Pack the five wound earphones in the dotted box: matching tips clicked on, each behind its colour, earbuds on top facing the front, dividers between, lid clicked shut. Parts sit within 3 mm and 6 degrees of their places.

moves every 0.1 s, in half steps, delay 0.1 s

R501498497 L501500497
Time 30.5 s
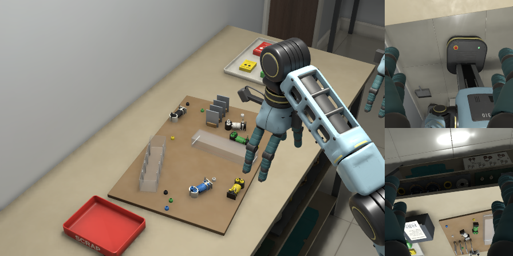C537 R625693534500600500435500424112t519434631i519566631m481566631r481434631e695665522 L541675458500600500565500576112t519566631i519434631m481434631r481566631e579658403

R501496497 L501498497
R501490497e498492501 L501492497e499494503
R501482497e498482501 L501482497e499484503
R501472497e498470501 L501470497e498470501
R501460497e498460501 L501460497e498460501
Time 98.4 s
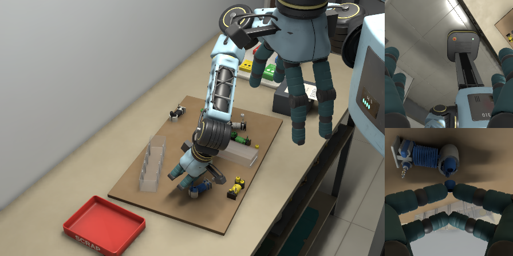C537 R496745516468591528434500425004t518491609i519511609m481507609r481493609e533658564 L531600398500600500469500595112t519566631i519434631m481434631r481566631e598583401

R503514501
R502512499
hold
hold
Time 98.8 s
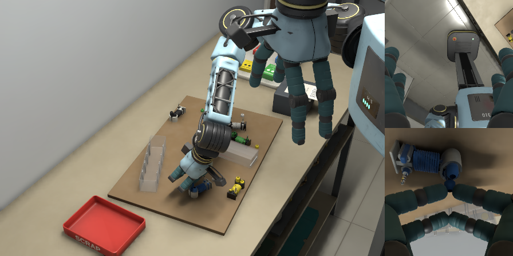C537 R496748516468591528434500425004t518491609i519511609m481507609r481493609e533659564 L531600398500600500469500595112t519566631i519434631m481434631r481566631e598583401

hold
hold
Rt500502499i500496498m500497498r500503498
R503502501t500504498i500493496m500495496r500505496
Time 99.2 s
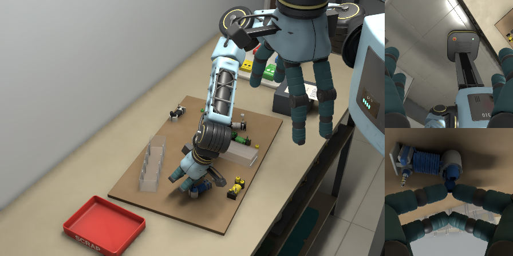C537 R496748516468591528434500425004t518491609i519511608m481507609r481493609e533659564 L531600398500600500469500595112t519566631i519434631m481434631r481566631e598583401

R503508501t500506496i500491494m500493494r500507494
R503514501i500491494m500492494r500508494
R503520501
R501522502r500507495
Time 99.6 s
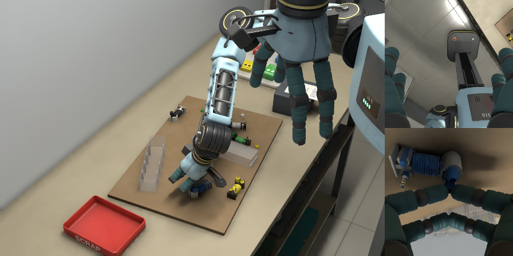C537 R496749516468591528434500425002t518492608i519510608m481505607r481494607e533659564 L531600398500600500469500595112t519566631i519434631m481434631r481566631e598583401

R501520502
hold
hold
hold
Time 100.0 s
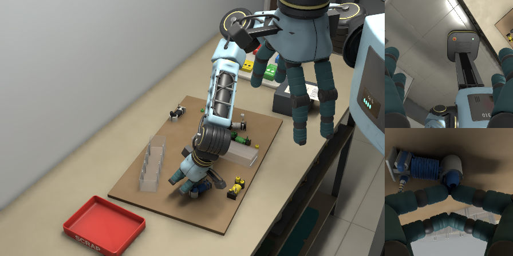C537 R496750516468591527434499425002t518492607i519510607m481505607r481494607e533660563 L532600398500600500469500595112t519566631i519434631m481434631r481566631e598583401

R503508501t500503499i500496498m500496498r500503498
R503504501t500500501i500500501m500500499r500501500
R503498501t500498500i500502500m500502500r500498500
R501488502t500495500i500504500m500504499r500496499
R501470504t500493501i500507501m500509500r500492500
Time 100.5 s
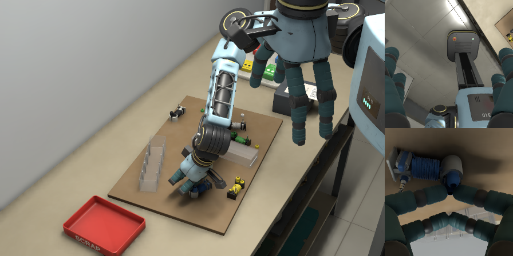C537 R496750516469591527434500425005t518491607i519512607m481507608r481493608e533660564 L531600398500600500469500595112t519566631i519434631m481434631r481566631e598583401

R503452508t500492502i500508502m500508501r500492501
R504444526499498498500t500496502i500503502
R507450552498494494500i500500501m500504501r500496501
R509466590496488489500i500498501
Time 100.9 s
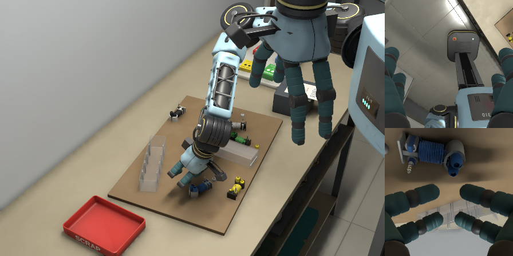C537 R496743518468591527434500425019t518483609i519518608m481515608r481485608e534658567 L531600398500600500469500595112t519566631i519434631m481434631r481566631e598583401

R511482621496484487500
R513494639495482485500
R516500649494482483500
R516502651492482484500
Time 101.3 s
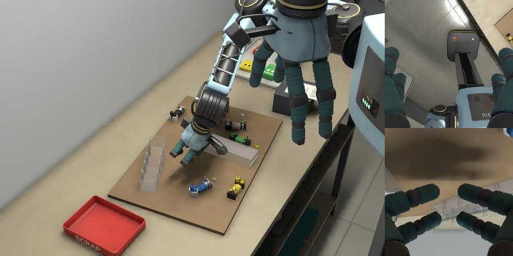C537 R497741536473594522441502419017t518484609i519517609m481516609r481484609e544652581 L531600398500600500469500595112t519566631i519434631m481434631r481566631e598583401

R517502652492482484500
R517500652492482484500
R517500652493480485500
R515500653491480486500
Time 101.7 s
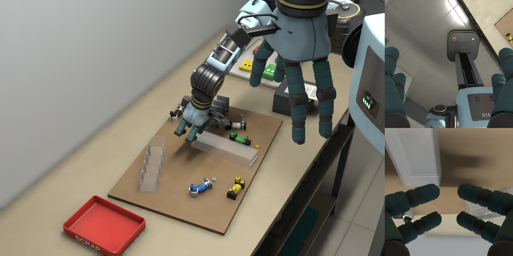C537 R500741560480597515450504414017t518484609i519516609m481517609r481484609e559648592 L531600398500600500469500595112t519566631i519434631m481434631r481566631e598583401

R515500653491480486500
R515500653491480486500
R516500651491480486500e535496511
R516504644492482488500 Le498500501
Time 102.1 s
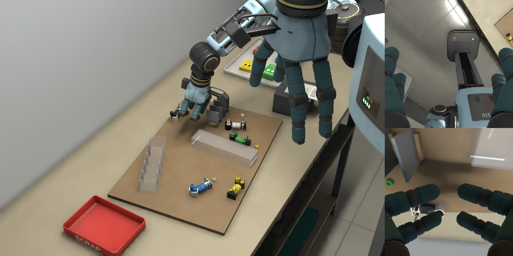C537 R502742584487599508460502408017t518484609i519516609m481517609r481484609e570644597 L531600398500600500469500595112t519566631i519434631m481434631r481566631e598583401

R515512632492484490500
R511528604493486492500
R510544573496490495500
R508548542
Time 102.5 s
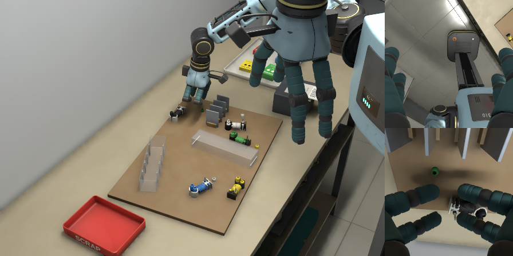C537 R504745604493600502468500405017t518484609i519516609m481517609r481484609e571644597 L531600398500600500469500595112t519566631i519434631m481434631r481566631e598583401

R504542520
R502528506
hold
hold
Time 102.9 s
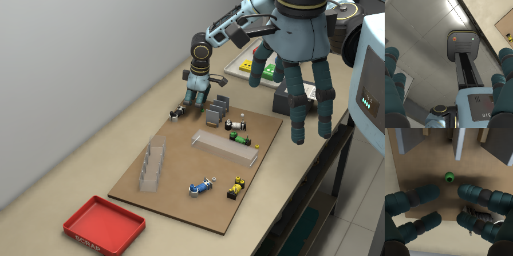C537 R505751608493600502470500405017t518484609i519516609m481517609r481484609e566647595 L531600398500600500469500595112t519566631i519434631m481434631r481566631e598583401

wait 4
R503498497
hold
hold
hold
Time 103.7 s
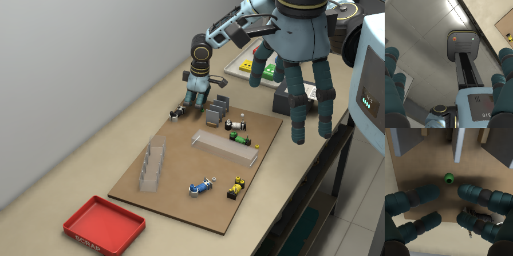C537 R505752608493600502469500405017t518484609i519516609m481517609r481484609e566647595 L531600398500600500469500595112t519566631i519434631m481434631r481566631e598583401

R502504499
R500510500500498500500
R500520500
R501526497
R501524497
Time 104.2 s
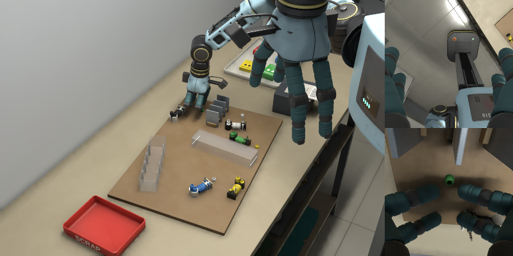C537 R505753608493600502470500405017t518484609i519516609m481517609r481484609e565648595 L531600398500600500469500595112t519566631i519434631m481434631r481566631e598583401

R504520499
R502512499
hold
hold
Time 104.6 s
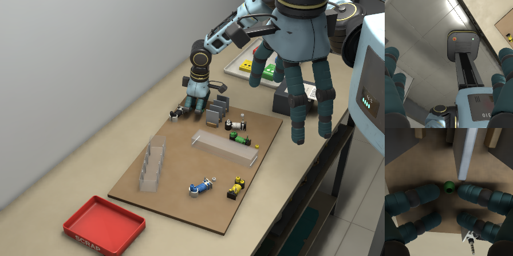C537 R505757608493600502470500405017t518484609i519516609m481517609r481484609e562649594 L531600398500600500469500595112t519566631i519434631m481434631r481566631e598583401

hold
hold
Rt500505500i500495500m500495500r500505500
hold
Rt500505500
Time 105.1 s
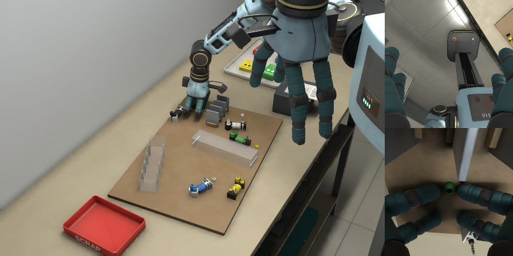C537 R505757608494600502470500405016t518484609i519516609m481516609r481484609e562649593 L531600398500600500469500595112t519566631i519434631m481434631r481566631e598583401

Rt500505500i500495500m500495500r500505500
Rt500505500m500495500r500505500
Rt500499500i500500501
Rm500495500r500505500
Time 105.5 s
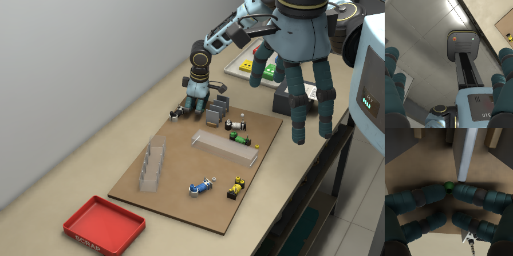C537 R505757608494600502470500405005t518490609i519511609m481510609r481490609e562649593 L531600398500600500469500595112t519566631i519434631m481434631r481566631e598583401

Rt501500500m500497500r500502500
Rt500503499i500498499m500499499r500501499
hold
R501496497
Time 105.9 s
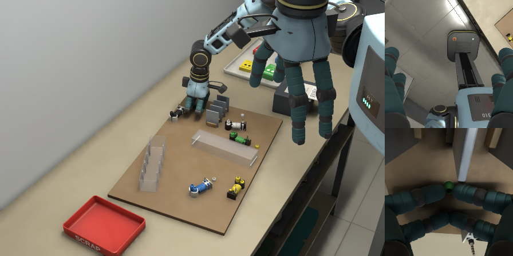C537 R505757608494600502470500405006t519489609i519511609m481507609r481493609e562649593 L531600398500600500469500595112t519566631i519434631m481434631r481566631e598583401

R502490499
R502476499
R504456499
R503436497500502500500
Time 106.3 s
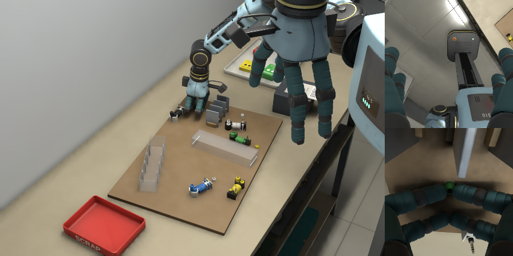C537 R504756608493600502470500404005t518491609i519511609m481507608r481493608e563649594 L531600398500600500469500595112t519566631i519434631m481434631r481566631e598583401

R505424496
R509424491500512500500
R518434484497528499500
R530452471497552499500
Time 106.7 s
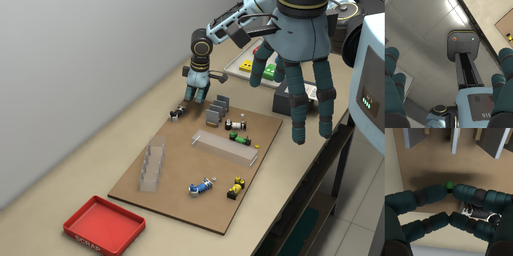C537 R505746608493600502469500405005t518491609i519511609m481507608r481493608e569645597 L531600398500600500469500595112t519566631i519434631m481434631r481566631e598583401

R545472458497574497500
R556486447497592497500
R563494441497600497500e541488509
R568498437497604497500
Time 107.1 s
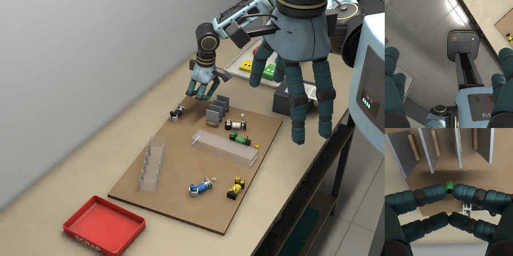C537 R510740602495600503439500421005t518491609i519511609m481507608r481493608e577641599 L531600398500600500469500595112t519566631i519434631m481434631r481566631e598583401

R568498433499606498500
R570498430499606498500
R571498430501606497500
R573500427502606499500
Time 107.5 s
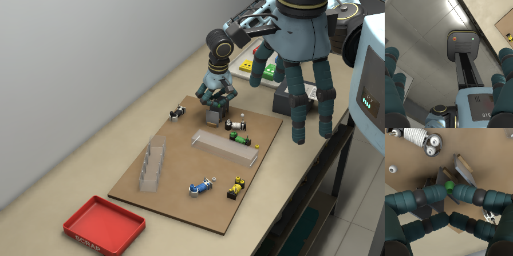C537 R521740592498600505406500467005t518491609i519511609m481507608r481493608e583639600 L531600398500600500469500595112t519566631i519434631m481434631r481566631e598583401

R572500425502604499500e526496502
R564508432502594499500
R552522442502578499500
R537534460500556500500
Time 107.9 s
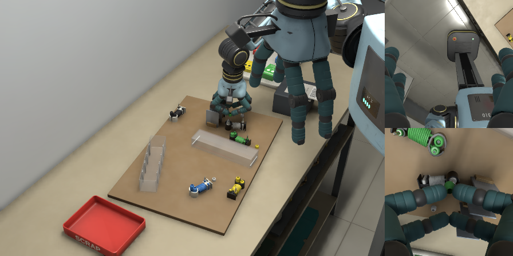C537 R532740581501600506402500522005t518491609i519511609m481507608r481493608e587638600 L531600398500600500469500595112t519566631i519434631m481434631r481566631e598583401

R521538476500532500500
R511530488
R504518494
hold
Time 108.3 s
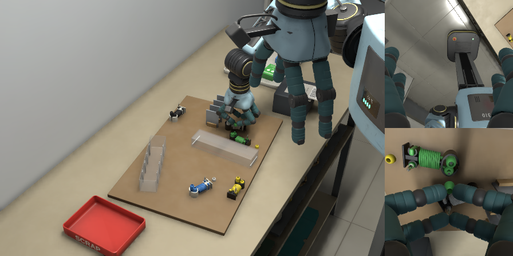C537 R536746576503600506411500545004t518491609i519511609m481507608r481493608e584639600 L531600398500600500469500595112t519566631i519434631m481434631r481566631e598583401

hold
hold
hold
hold
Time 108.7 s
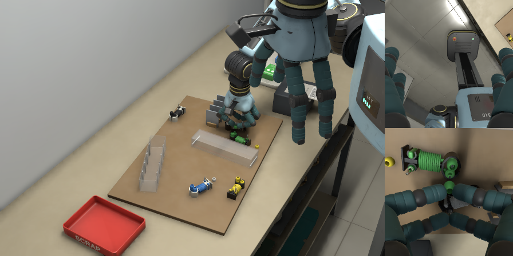C537 R536747576503600506411500545005t518491609i519511609m481507608r481493608e583640600 L531600398500600500469500595112t519566631i519434631m481434631r481566631e598583401

hold
R501502496
R499506492
R499510492
R500512494
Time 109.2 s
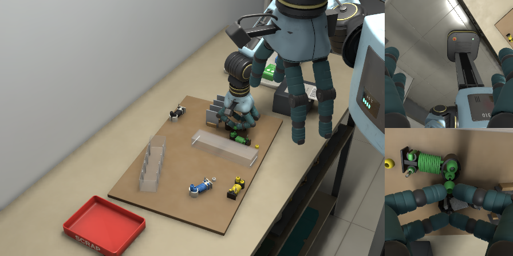C537 R536748575503600506411500545005t518491609i519511609m481507608r481493608e583640600 L531600398500600500469500595112t519566631i519434631m481434631r481566631e598583401

R501514496
R501512497t500501500i500497498
R502508499
hold
